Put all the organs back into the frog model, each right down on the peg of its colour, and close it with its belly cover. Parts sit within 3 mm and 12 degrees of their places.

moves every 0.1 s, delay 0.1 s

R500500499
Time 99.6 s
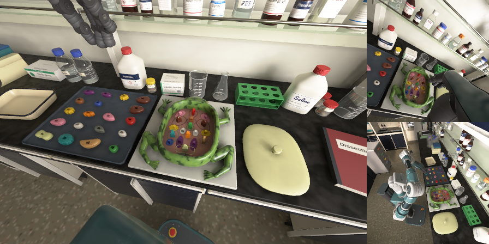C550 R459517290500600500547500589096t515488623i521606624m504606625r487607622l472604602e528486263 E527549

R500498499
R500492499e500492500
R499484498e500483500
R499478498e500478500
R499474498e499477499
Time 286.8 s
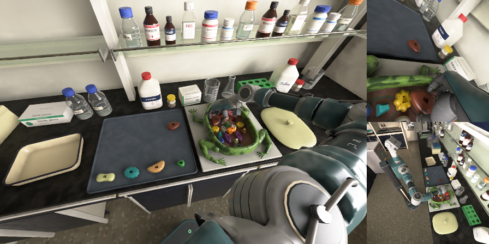C550 R540637370502600499413502548034t515513625i515580625m506545565r490541559l478541553e602561295 E462549

Rt500498500m500500506r500498503l500500502
Rm500500506r500498503l501498503
Rm500500504r500500502l501498503
R500495498m500499503r500500502l501499503
R501490498r500500502l500499502e502505495
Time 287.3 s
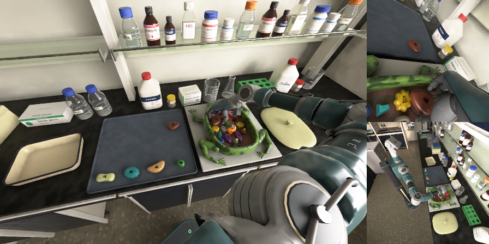C550 R540636370502600499413502548037t515511625i515582625m506544573r490539563l479539557e602561295 E462549

R500483498m500500501r500500502l500500502
R499478498l500500502
R500477498r500501501
R499480499t500497500i500503500r500501501
R494488499500497500500t500491500i500509500
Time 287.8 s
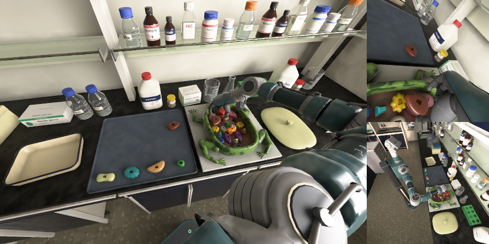C550 R540626370502600499413502549038t515510625i515583625m506544574r490540566l479539560e603562292 E462549

R487496498500494500500t500487500i500513500
R477499498500490500500
R468499498500486500500
R458499498500481500500
R450499498500477501500
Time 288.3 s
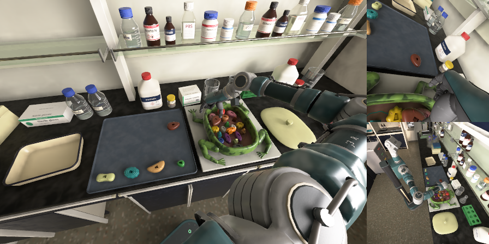C550 R526625369502600500404502528057t515497625i515596625m506544574r490540566l479539560e598559302 E462549

R444500498500474501500
R441499497501473501500
R443499497500474500500
R448500497500476500500e453488537
R456503497500480501500e458493529
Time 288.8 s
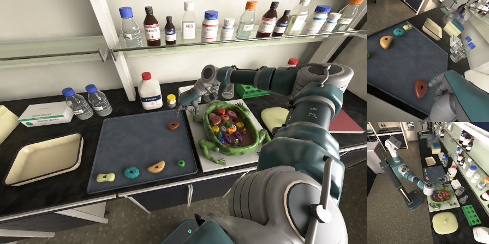C550 R496625368502600500402501479057t515497625i515596625m506544574r490540566l479539560e576550325 E462549

R465508497501484501500e464500522
R476524498501488501500e470510517
R485535498500492500500e477517513
R493529498
R498515499
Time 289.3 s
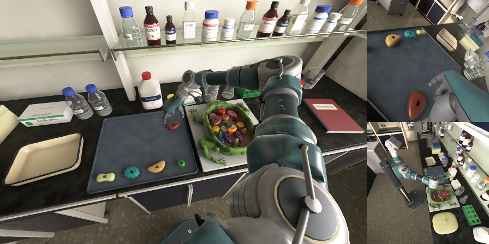C550 R484637368501600500408501460057t515497625i515596625m506544574r490540566l479539560e561554333 E462549

R500504499
hold
hold
R501504499
R501508499
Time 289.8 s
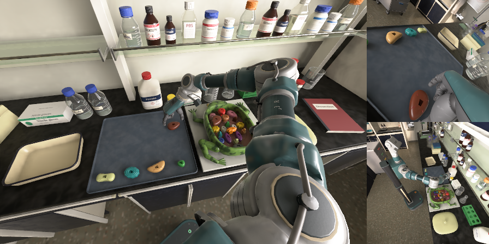C550 R484640368501600500408501460057t515497625i515596625m506544574r490540566l479539560e561555333 E462549

R501510498501500501500
R500511498t500502500i500498500
R500510499t500504500i500496500
R499507499t500501500i500499500
Rt500505501i500495501m500500499r500500499l500500498
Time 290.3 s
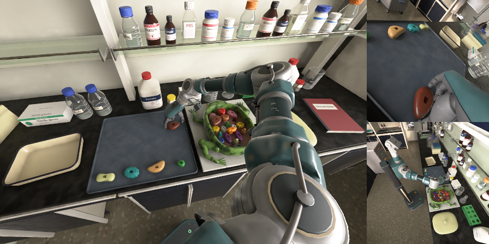C550 R484645368500600501408500460053t515500625i515593626m506544574r490540566l479539560e560558334 E462549

Rt500501500i500499500m500500501r499500500l501500500
R500499499t500502500i500497500m500500499
Rt500503500i500496500m500500497r500501498l500500498
Rt500501499i500498499m500500501r501500500l500500501
Rt500502499i500497499m500500502r500500501l500500501
Rt500498500i500501500m500500502
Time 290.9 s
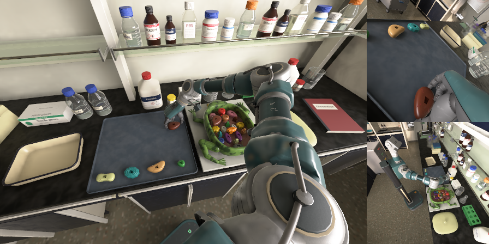C550 R484645368500600501408500460048t515503624i515588625m506543574r490540566l479539560e560558334 E462549

R500499498t500503501i500496501m500500499r500500499l500500499
Rt500508500i500492500m500500497r500500497l500500497
Rm500500497l501500497
Rt500507500m500500497r500500497l501500497
Rm500500497r500500497
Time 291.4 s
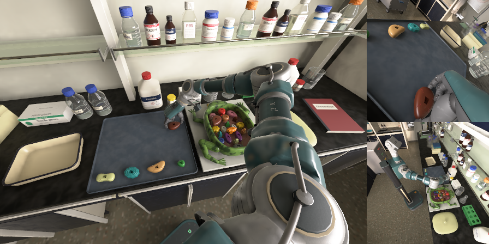C550 R484645368500600501408500460046t515504624i515587625m506544571r490540563l479539557e560558334 E462549

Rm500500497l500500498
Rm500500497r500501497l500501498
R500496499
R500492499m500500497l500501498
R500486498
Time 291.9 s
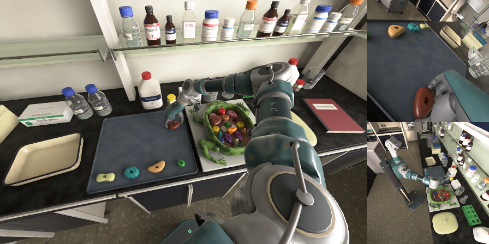C550 R484644368500600501408500460046t515504625i515587625m506544567r490541559l479540554e560558333 E462549

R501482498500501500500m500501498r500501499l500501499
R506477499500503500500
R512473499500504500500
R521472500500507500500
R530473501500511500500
